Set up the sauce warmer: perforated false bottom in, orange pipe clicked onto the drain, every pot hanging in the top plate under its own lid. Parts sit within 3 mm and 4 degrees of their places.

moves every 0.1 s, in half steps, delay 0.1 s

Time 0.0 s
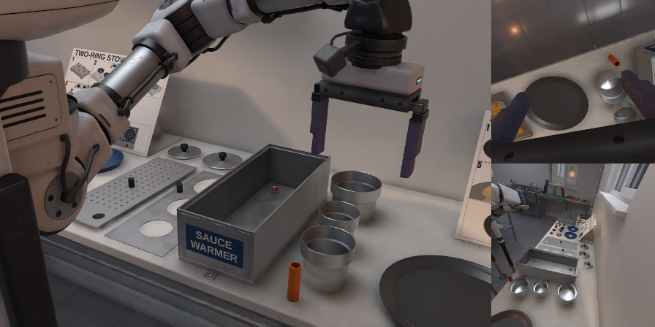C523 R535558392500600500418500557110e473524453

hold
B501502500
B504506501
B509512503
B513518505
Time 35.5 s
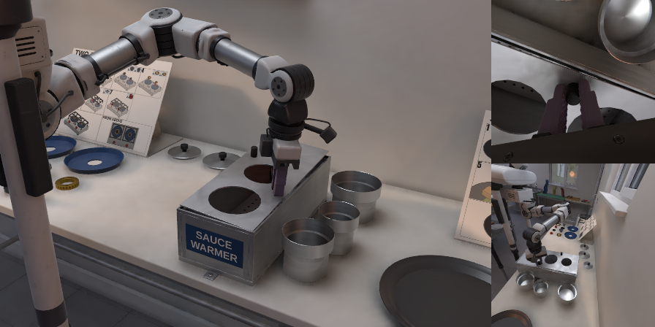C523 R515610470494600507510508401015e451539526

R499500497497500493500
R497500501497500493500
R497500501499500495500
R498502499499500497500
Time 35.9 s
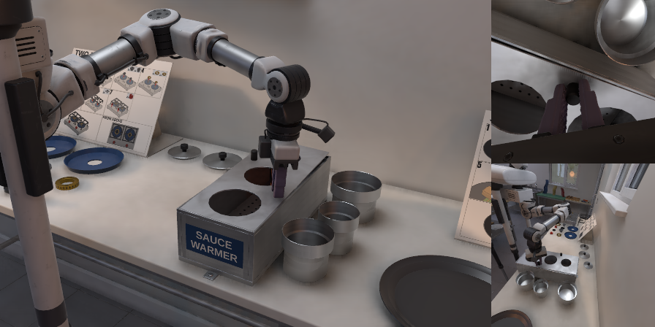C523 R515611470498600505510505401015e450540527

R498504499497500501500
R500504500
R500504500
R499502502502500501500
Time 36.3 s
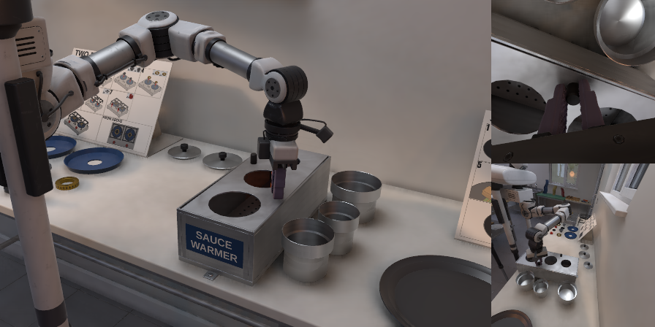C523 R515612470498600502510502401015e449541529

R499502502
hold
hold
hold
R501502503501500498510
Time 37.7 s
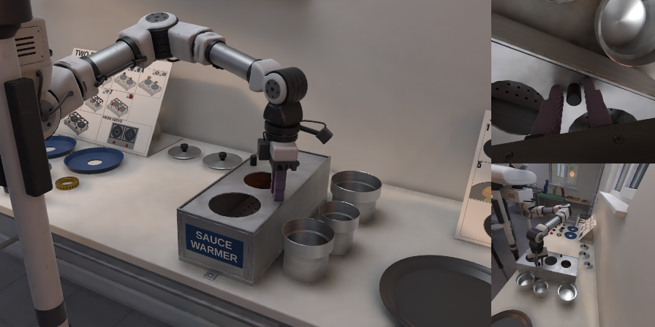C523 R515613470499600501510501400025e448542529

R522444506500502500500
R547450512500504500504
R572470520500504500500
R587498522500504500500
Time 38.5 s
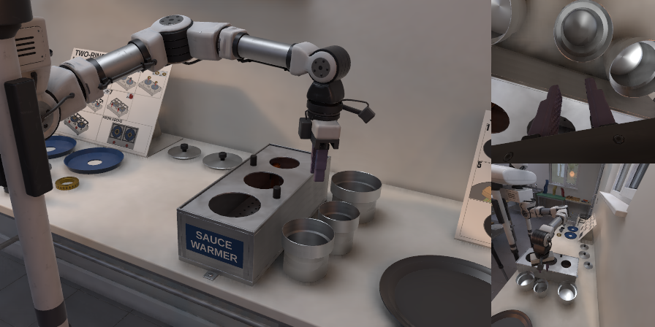C523 R538604476499600500505500400029e459543520

R542546511501502498500
R520540505501502498500
R506524501
hold
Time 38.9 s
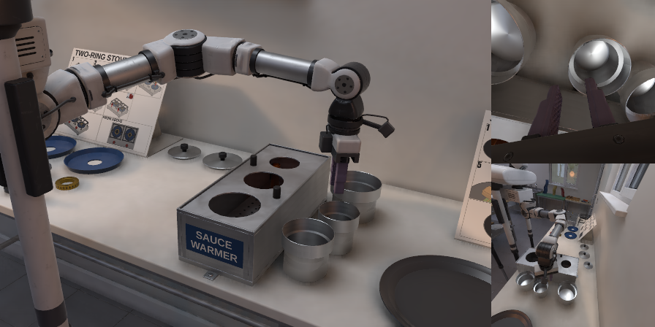C523 R548613479499600500503500400029e465549515

hold
hold
R500516504
R500532507
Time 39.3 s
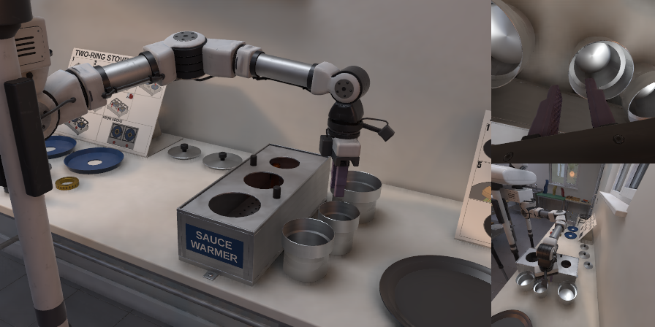C523 R548614479500600500502500400029e465550515

R500544507
R501542503500500500485
R499536502
R498528499
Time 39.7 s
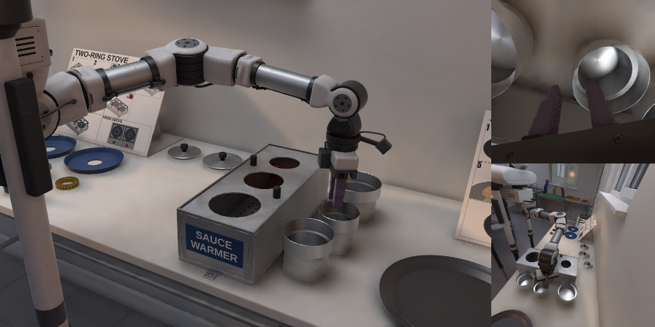C523 R548622480500600500502500400029e465554516

R500516500
hold
hold
R500500500500500500486
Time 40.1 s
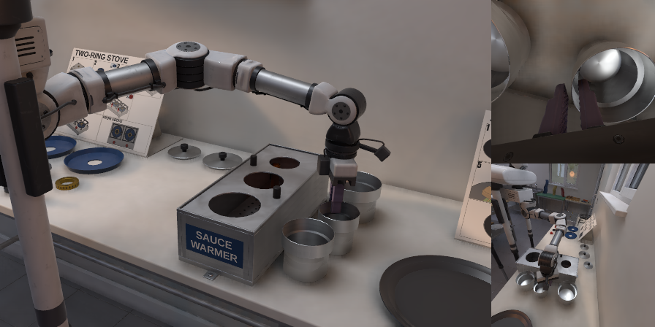C523 R548625480500600500502500400014e465556516

hold
R500500500
hold
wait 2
R500476500
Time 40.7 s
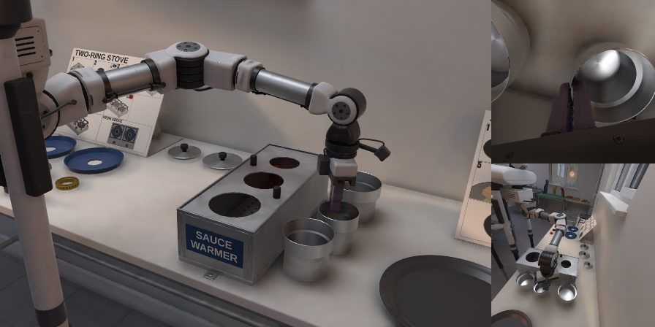C523 R548625480500600500502500400003e465556516

R500448500
R499418502
R498404503500502500500
R496394511501508498500
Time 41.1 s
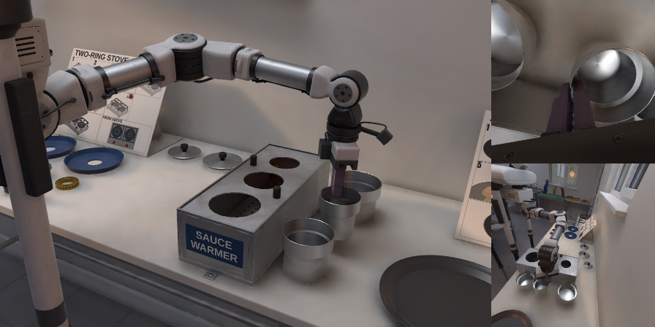C523 R548613480500600501502501400003e465551516

R492394521501516498500
R483402539501528498500
R475416553502542497500
R465446573505556496500
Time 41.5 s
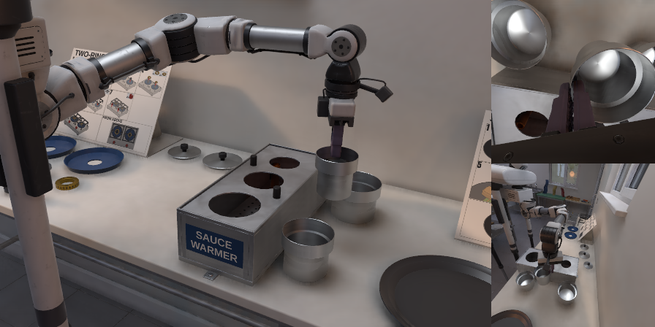C523 R545593486501600501487502401003e461541517

R461472584505564496500
R460492593507568497500
R460498593508570495500
R460500590509568496500
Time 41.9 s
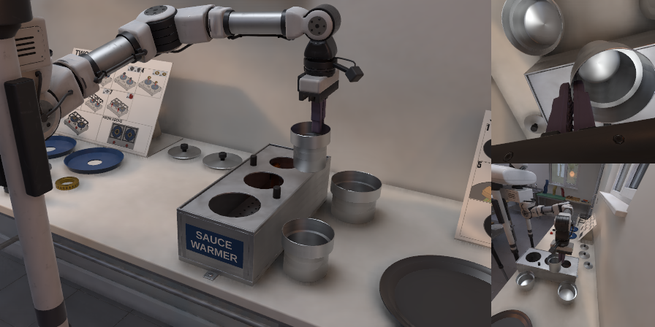C523 R537587503506600504444507417003e449538527

R460502581508564498500
R471510560507548500500
R484518537504528500500
R495516516502512501500
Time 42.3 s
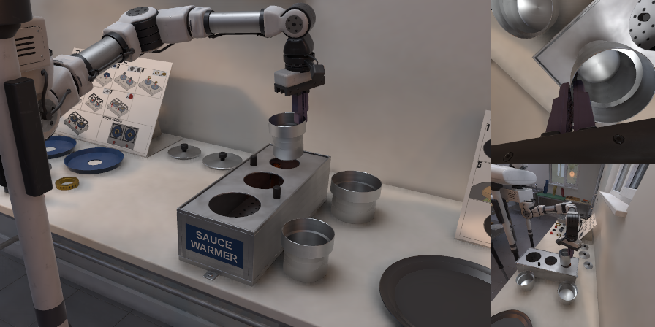C523 R530589518511599507417512446003e437540535

hold
hold
R498498499
R498500499500500500500
R499508502
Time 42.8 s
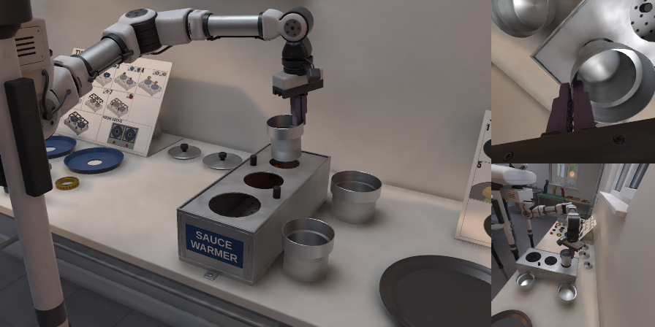C523 R530590519510599507415512448003e436541536

R499516502
R499518502498500499500
R500516500
R497510498
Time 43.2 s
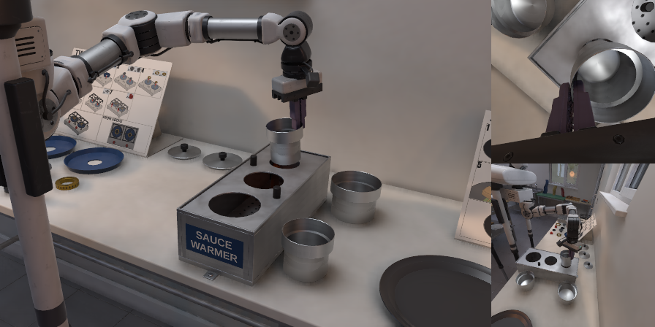C523 R530593520511599506415513448003e436542537

R493506496
R497506498499500502500
R502514501497500505500
R509536505493500512500
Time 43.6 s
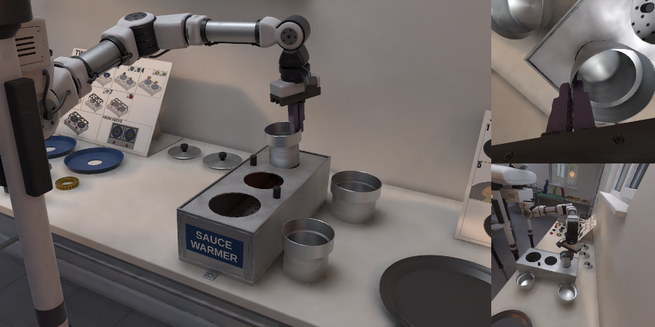C523 R529595519511599506415512448003e435543538

R510554506491500515500
R509558505492500514500
R503552502
R502538501
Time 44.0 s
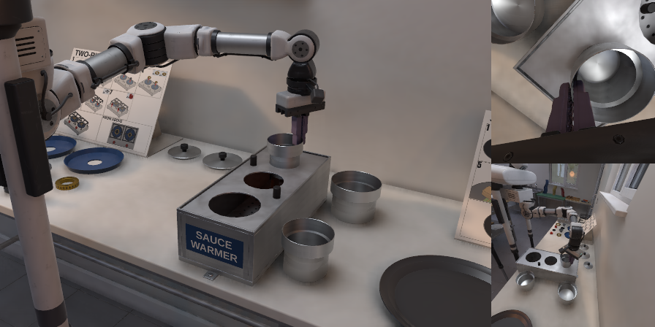C523 R531604520502600500415502448003e440549536

R500526500
R500514500499500502500
R500510500
hold
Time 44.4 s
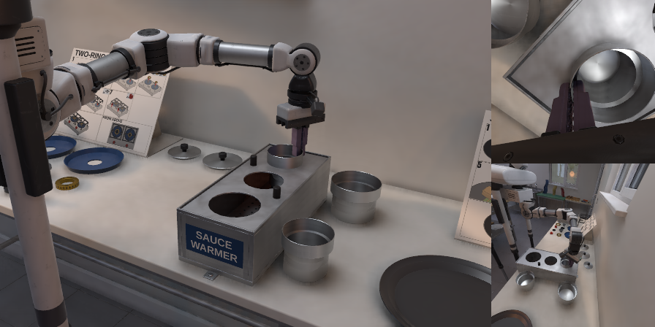C523 R531611520501600500415501448003e441552536

hold
R500502500501500498512
hold
hold
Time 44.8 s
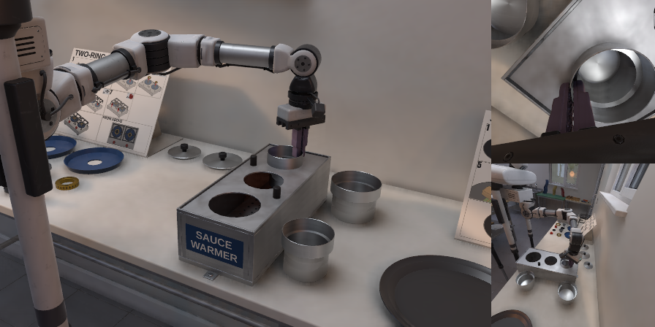C523 R531611520501600500415501448003e442552536

hold
hold
hold
R502474497
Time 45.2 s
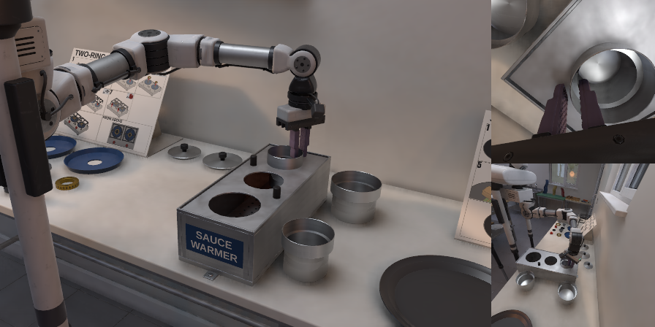C523 R531611520501600500415501448015e441552536

R511450490500500500508
R533442469
R555454444499500502514
R570480428
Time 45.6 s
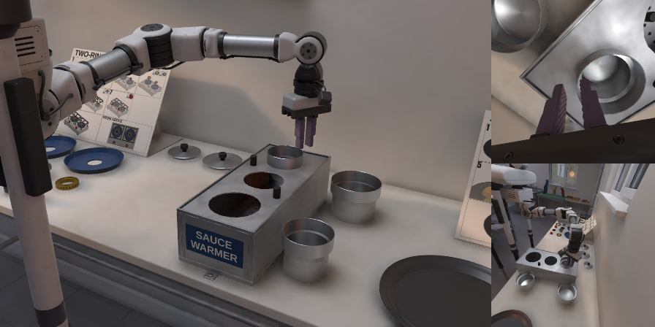C523 R536602516501600500415501448025e444549534

R574506423
R568536429
R558554442
R535560465
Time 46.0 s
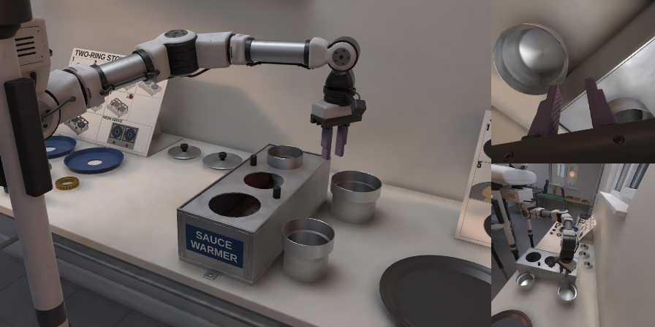C523 R550605501500600500415500448029e460550521

R517550484
R504530498
hold
hold
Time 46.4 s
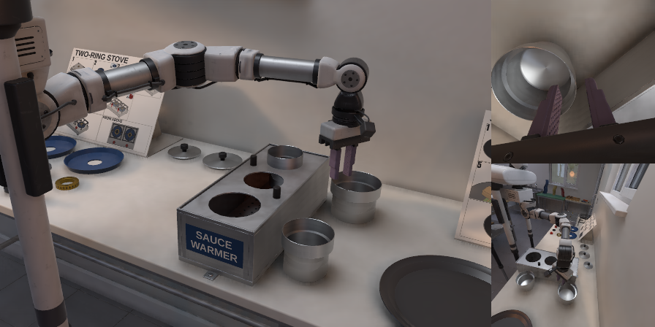C523 R553614498500600500415500448029e464555517

R500500500
R500502500
R497516501
R497532501
R497542501
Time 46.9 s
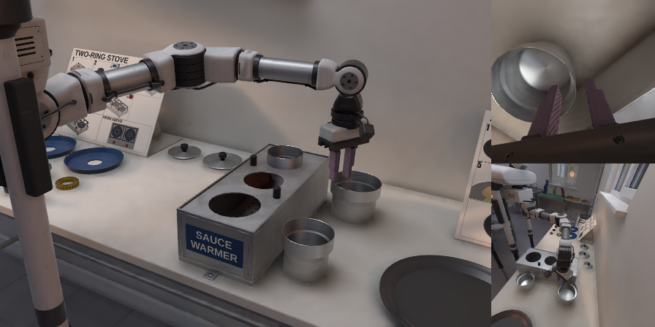C523 R553616498500600500415500448029e464556518

R497542501502500501484
R497536501
R500528500
R500514500
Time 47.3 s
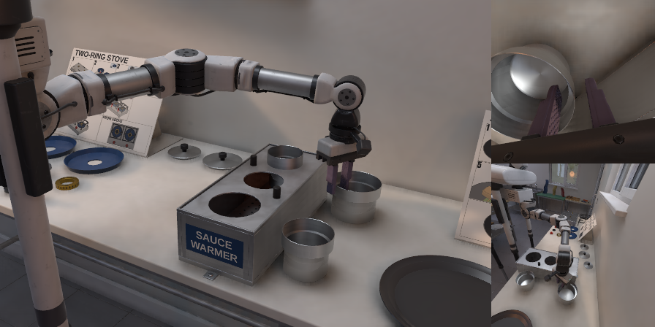C523 R553624498500600500415500448029e464560518

R500504500
hold
R500500500500500500486
hold
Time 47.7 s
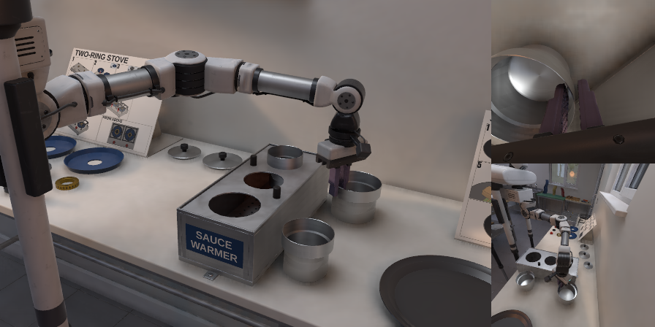C523 R553625498500600501415500448007e464560518

hold
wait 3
R500474500
R500446500
R503412499
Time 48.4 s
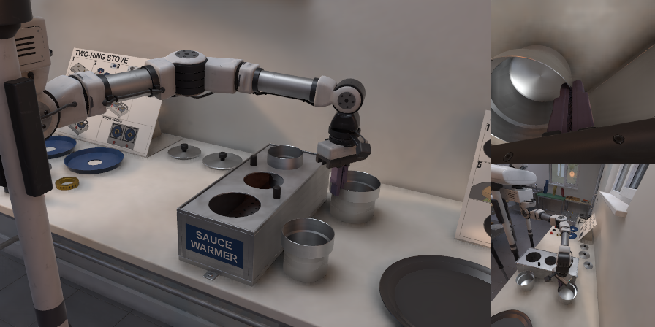C523 R552624498499600500415500448002e464560518

R500396500
R501384498
R497386498500498500500
R483394485498488499500
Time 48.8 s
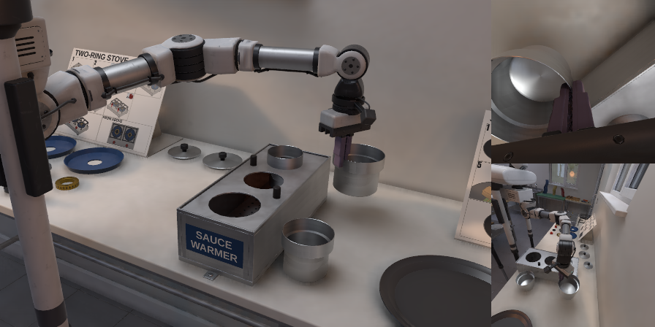C523 R553604498500600500415500448002e464550517

R463406468498476499500
R441430450497462498500
R426454437496452500500
R416474430496446500500
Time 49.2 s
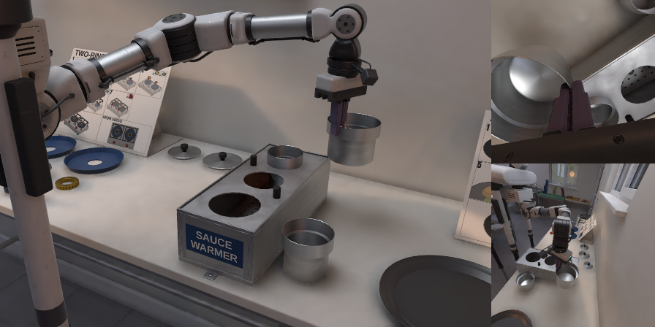C523 R546585492501600499424500435002e459540518

R413484427495444501500
R412492426493444500500
R411498423493444500500e462492528
R410502425495444501500e470506526
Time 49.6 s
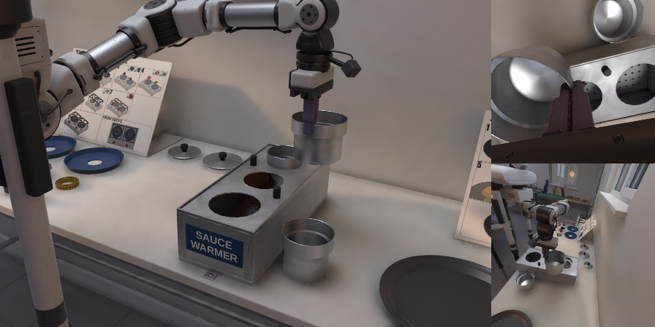C523 R528581478501600495454496411002e449533525

R413504424493444503500e476506521
R413504424492442505500e482510517
R414504425492442505500e486504512
R417510429493446503500e486496508
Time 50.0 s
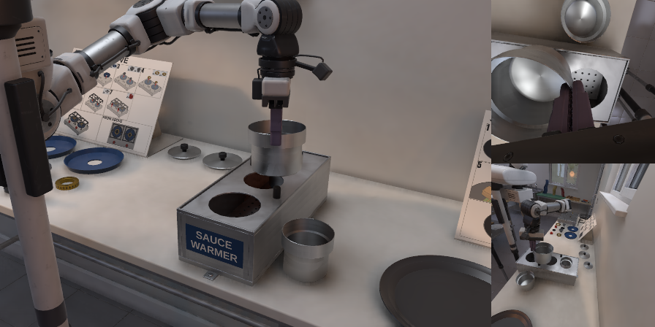C523 R510581462502600492493492401002e444534529

R424520436495452504500e498512508
R449532457496468502500e508528507
R476540478496484502500e505526508
R492528493e503514502
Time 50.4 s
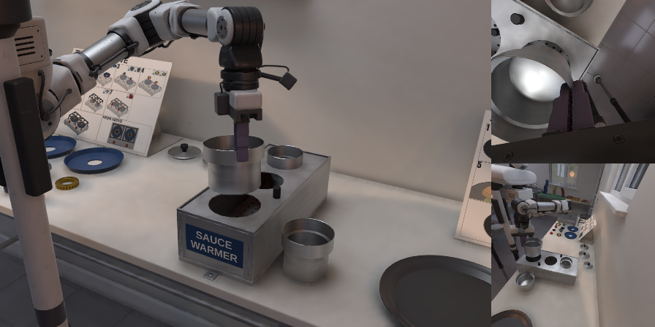C523 R496585450504599489526488404002e443537531

R498510496
hold
hold
R510510503503500499500
